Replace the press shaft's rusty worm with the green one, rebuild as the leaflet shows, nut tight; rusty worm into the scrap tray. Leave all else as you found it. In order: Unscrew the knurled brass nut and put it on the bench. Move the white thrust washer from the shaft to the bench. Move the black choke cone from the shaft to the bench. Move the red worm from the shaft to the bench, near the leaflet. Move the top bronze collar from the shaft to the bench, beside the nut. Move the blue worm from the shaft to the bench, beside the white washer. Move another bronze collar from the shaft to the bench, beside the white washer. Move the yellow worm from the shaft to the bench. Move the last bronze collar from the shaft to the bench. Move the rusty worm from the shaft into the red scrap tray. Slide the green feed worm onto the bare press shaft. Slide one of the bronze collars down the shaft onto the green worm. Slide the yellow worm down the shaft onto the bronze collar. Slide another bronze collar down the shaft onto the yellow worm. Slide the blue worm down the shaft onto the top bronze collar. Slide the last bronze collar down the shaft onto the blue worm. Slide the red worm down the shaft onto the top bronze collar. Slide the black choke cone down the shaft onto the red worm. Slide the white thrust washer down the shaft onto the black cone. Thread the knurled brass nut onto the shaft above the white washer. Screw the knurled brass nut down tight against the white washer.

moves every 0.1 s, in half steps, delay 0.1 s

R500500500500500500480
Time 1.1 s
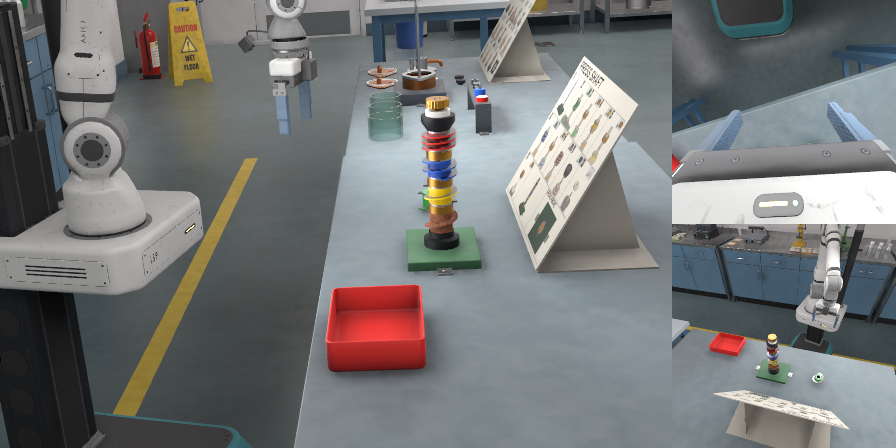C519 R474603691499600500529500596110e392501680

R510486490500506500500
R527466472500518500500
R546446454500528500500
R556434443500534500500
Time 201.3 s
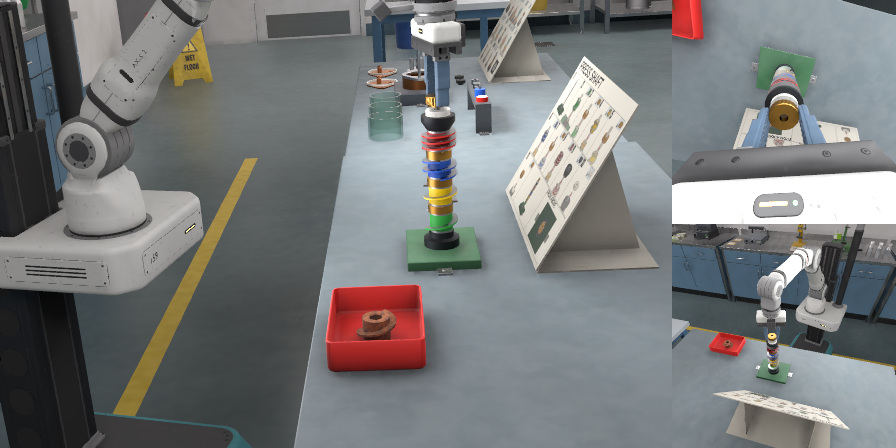C519 R536583634500600500487500599036e446526659

R500502502500626498500
R500502502500626498500
R500502502500626498500
R500502502500628498500
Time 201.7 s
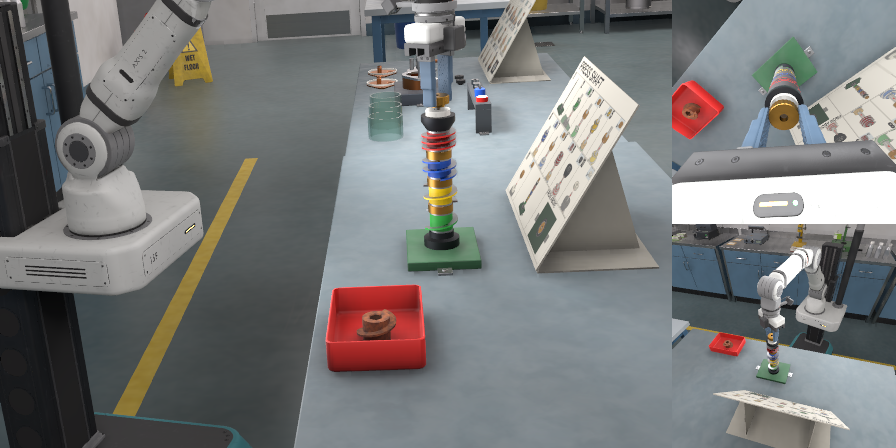C519 R536583634500600499561501579036e446526659

R500502502502628498500
R500502502502626498500
R500502502502626498500
R500502502502626498500
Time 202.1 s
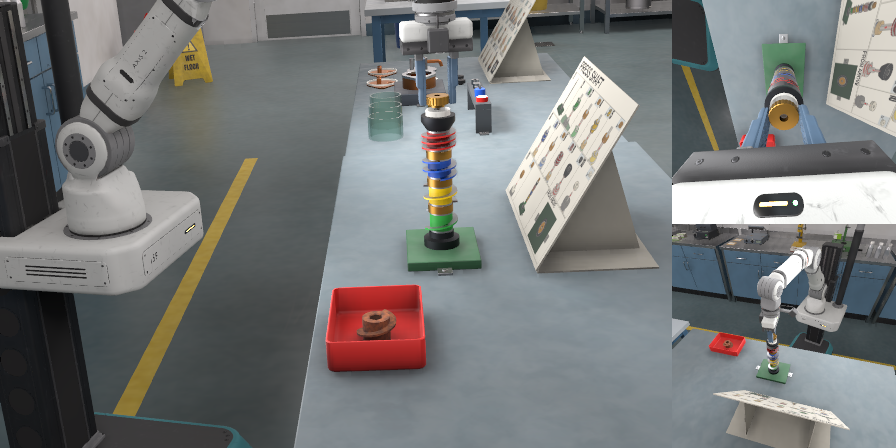C519 R535584634499600499600501491036e446526659

R500502502502626498500
R500502502500626498500
R500502502500626498500
R500500502500626498500
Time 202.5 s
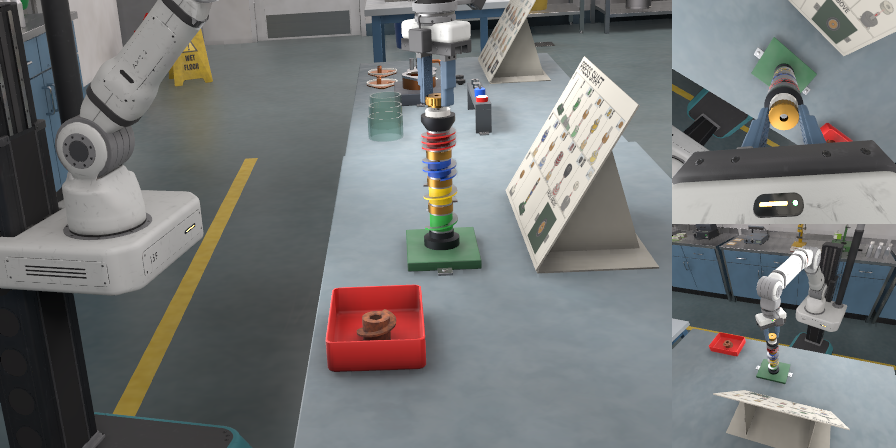C519 R535584634499600500564501423036e446527659

R502500502500612498500
R502500502500568498500
hold
hold
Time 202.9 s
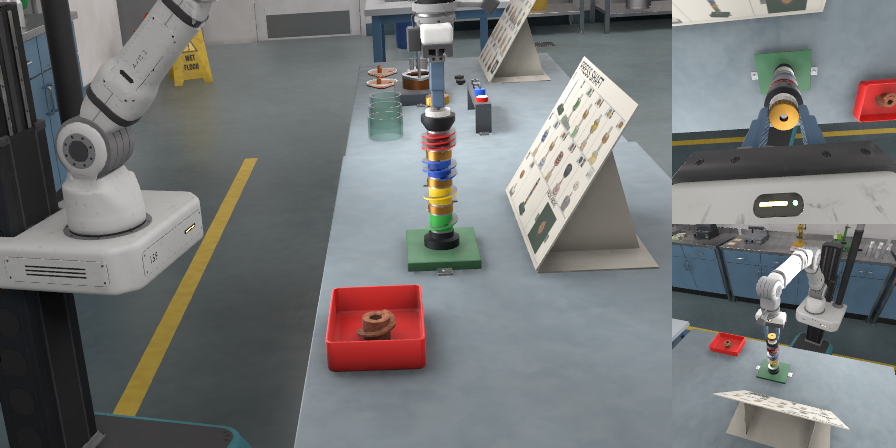C519 R535584634499600501495501400036e446527659

R500500500500500500500
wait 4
R500500500500500500510
hold
hold
hold
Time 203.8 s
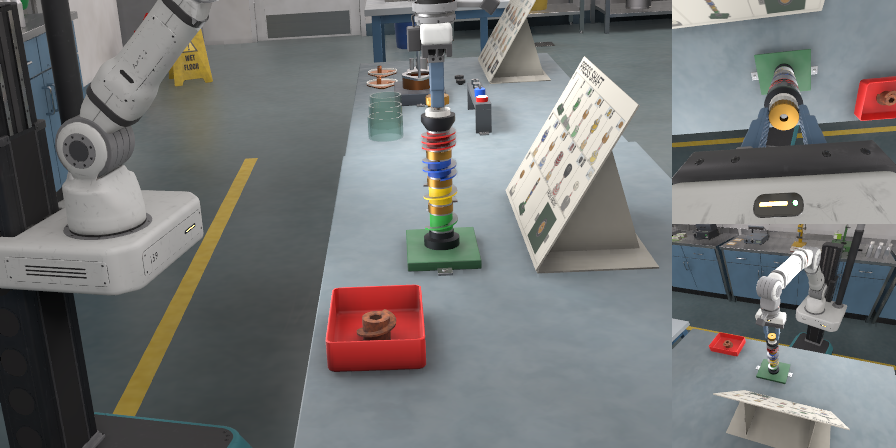C519 R535584634499600501494501400037e446527659

hold
hold
R500500500500472498500
R500500502500424498500
R500500502500388498500
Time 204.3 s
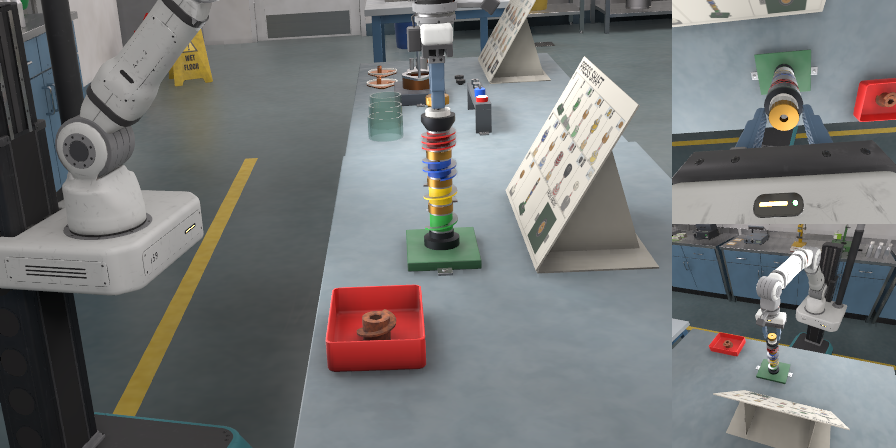C519 R535584634499600501495501400046e446527659

R502500500498376500500
R500500500498374500500
R500498500500374500500
R500498500500374500500
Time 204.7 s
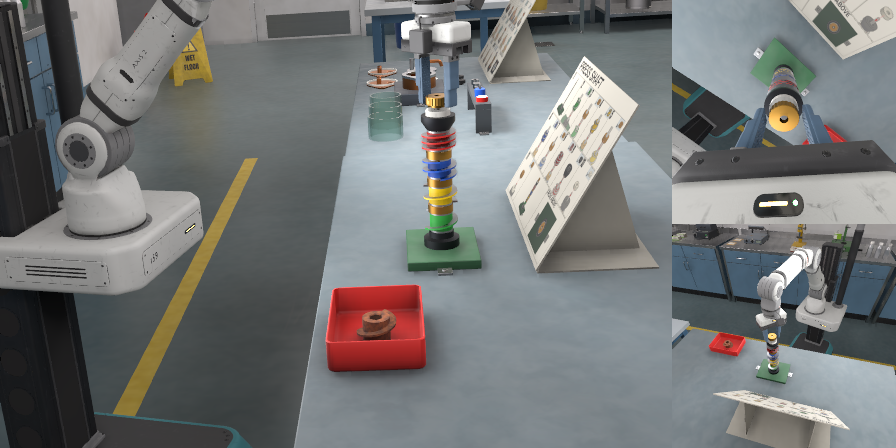C519 R536584634499600500566500425046e446526659

R500498498500374500500
R500500500498374500500
R498500500498374500500
R500500500498374502500
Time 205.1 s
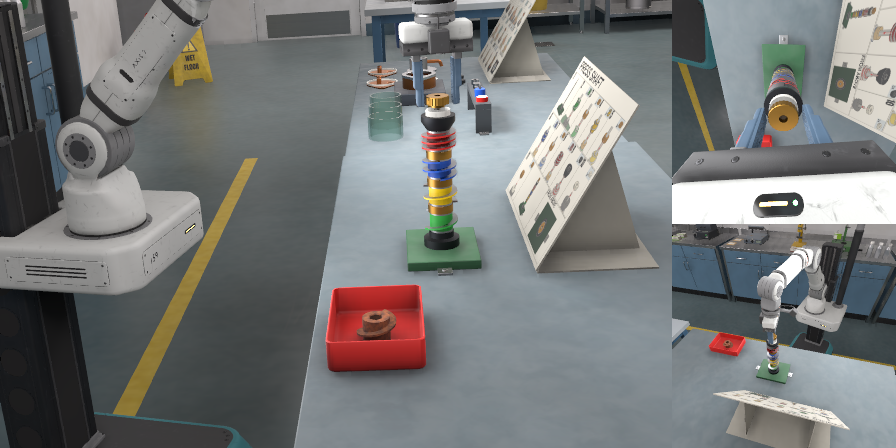C519 R536584634500600500599500516046e445526659

R500498500498374502500
R500500500500374500500
R498498500500374500500
R498498500500374500500
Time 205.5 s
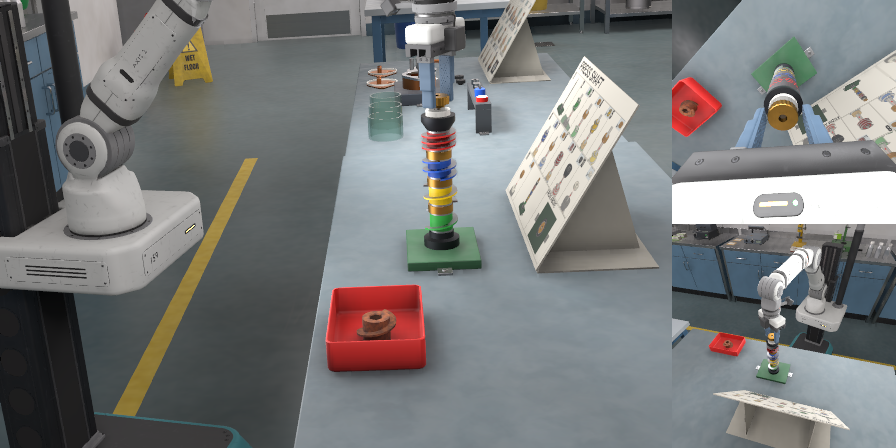C519 R536584634500600499558501581046e445526660

R500500500498374500500
R500500500498374500500
R500500500498374500500
R500500500498374502500
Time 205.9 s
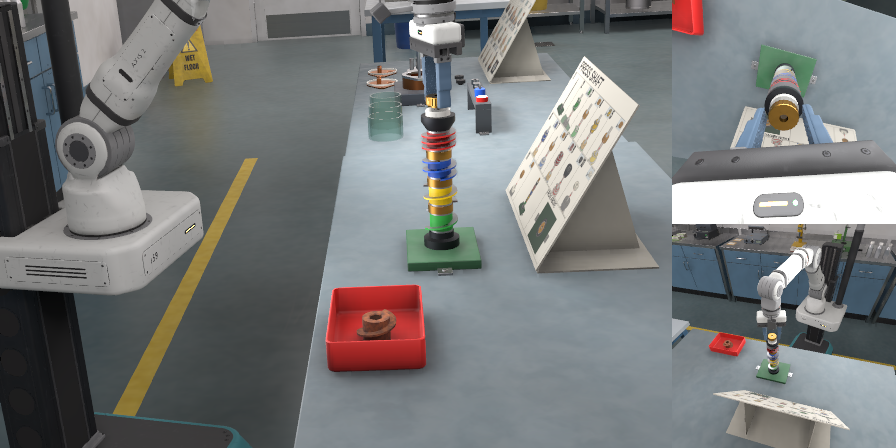C519 R536584634501600500473500596046e445526659

R500500500498374502500
R500498500500374500500
R500498500500374500500
R498498500500374500500
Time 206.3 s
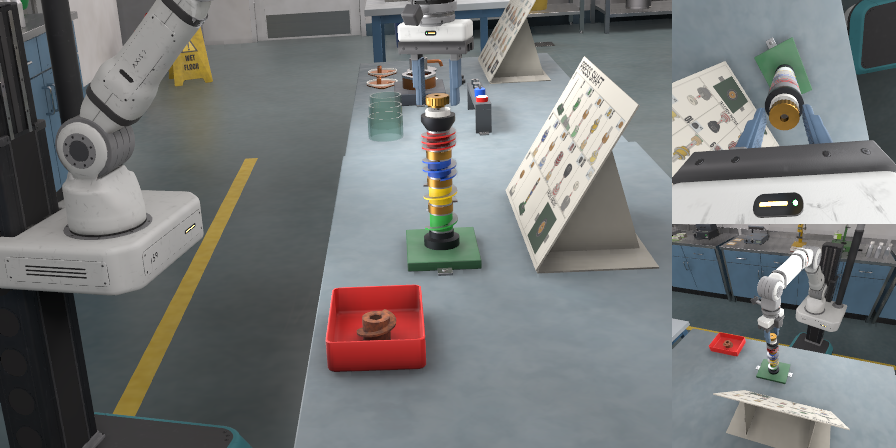C519 R536584634500600500404500528046e445526659

R500500502500374500500
R500500500500374500500
R500500500498374500500
R500500500498400500500
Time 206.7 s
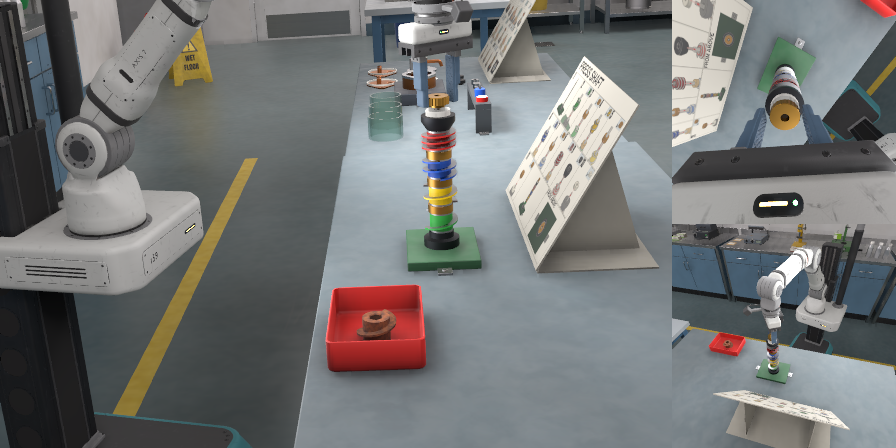C519 R536584634500600501418501443046e446526659

R500500500500448500500
hold
hold
R498500502500500500500
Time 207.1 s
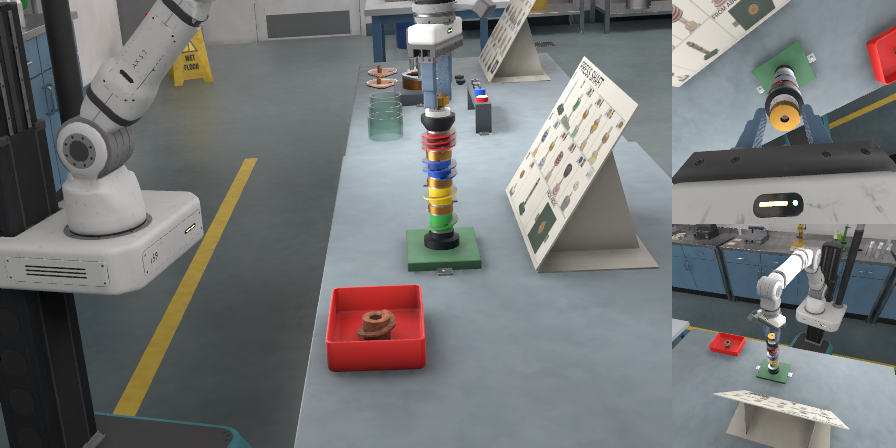C519 R536584634500600501451500413046e446526659

hold
hold
R500498500500500500474
hold
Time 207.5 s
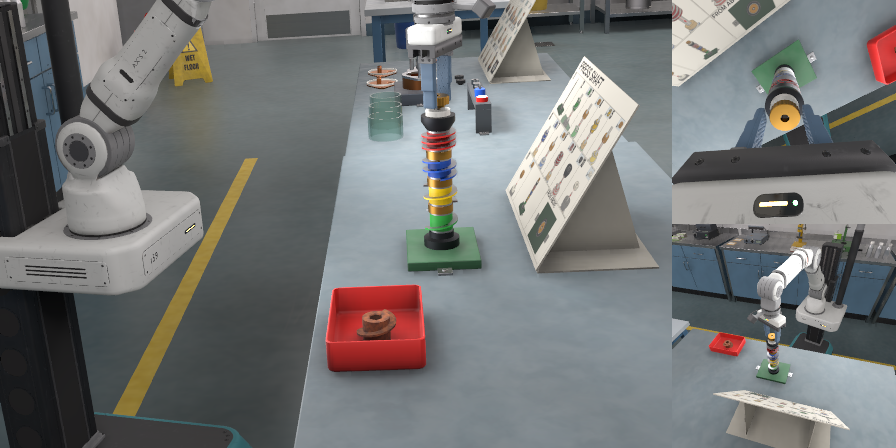C519 R535584634500600501452500413046e446526659

hold
hold
R500500502500528500500
R500500502500574500500
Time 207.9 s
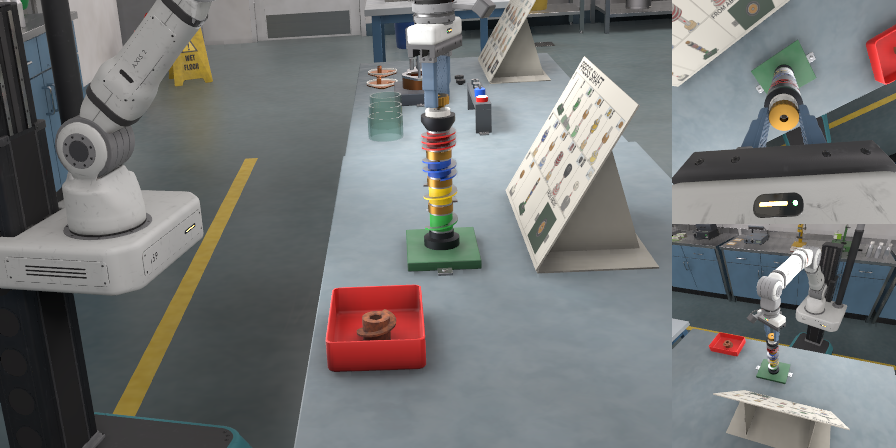C519 R535584634500600500452500413037e446526659

R500500502500610498500
R500500502500624498500
R500500502502628498500
R500500502502628500500
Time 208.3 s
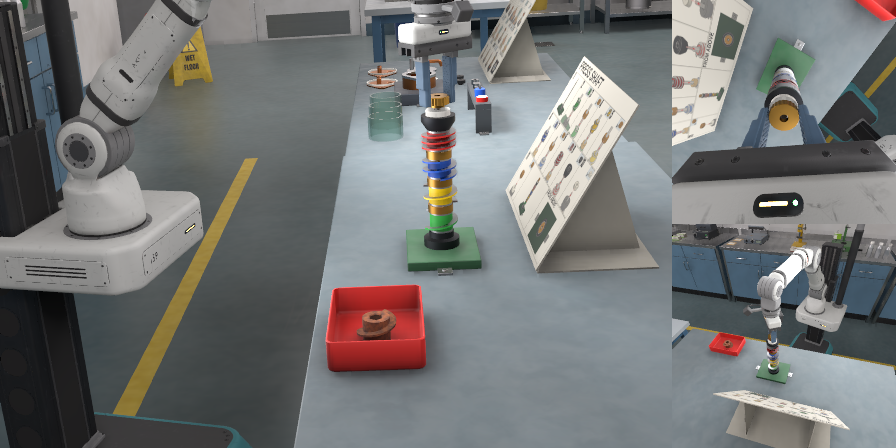C519 R535584634500600500408500461036e445526659

R500500502502626498500
R500500502502626498500
R500500502502626498500
R500500502502626498500
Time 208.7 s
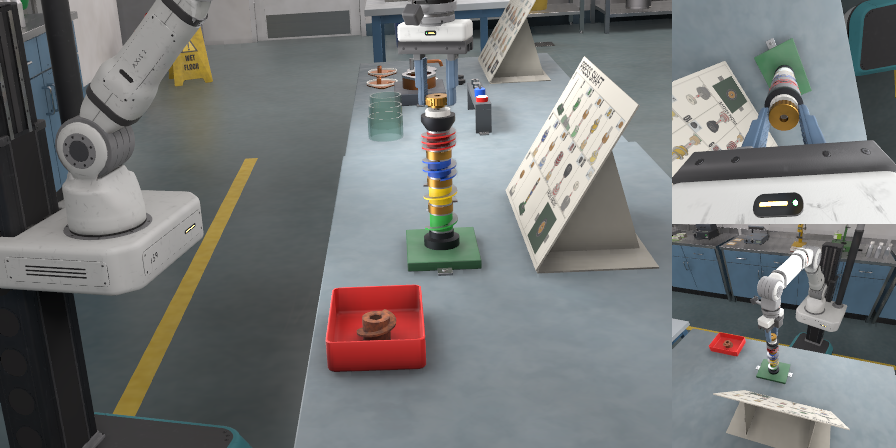C519 R535584634500600500412500548036e446526659

R500500502502626498500
R500500502500626498500
R500500502500626498500
R500500502500628498500
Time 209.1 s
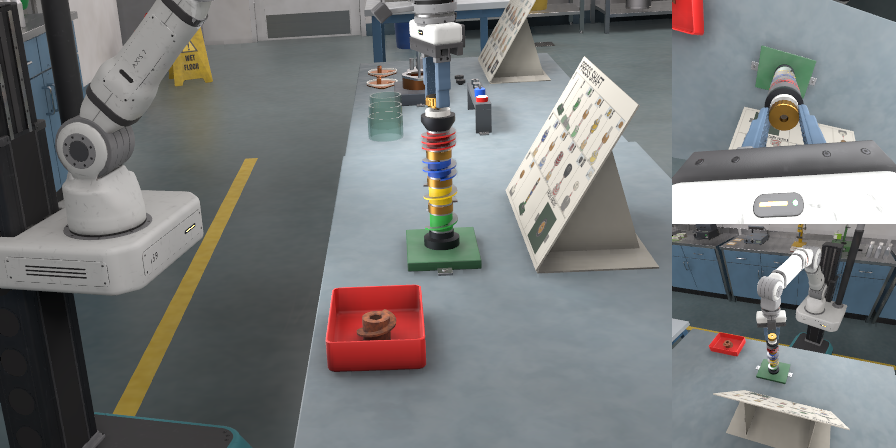C519 R535584634500600500482500598036e446526659

R500500502500628498500
R500500502500626498500
R500500502500626498500
R500500502500626498500
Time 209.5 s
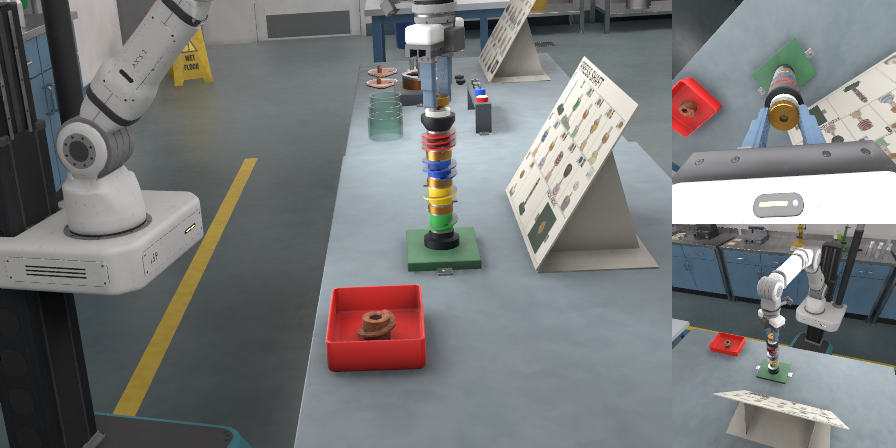C519 R535584634500600500566500575036e446526659

R500500502500626498500
R500500502500626498500
R500500502502626498500
R500500502502626498500
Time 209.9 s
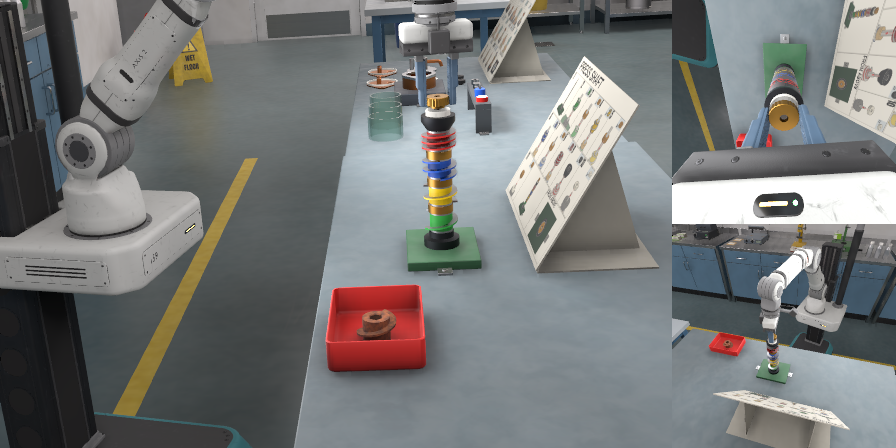C519 R535584634499600499600501495036e446526659

R500500502502626498500
R500500502500626498500
R500500502500628498500
R500500502500628498500
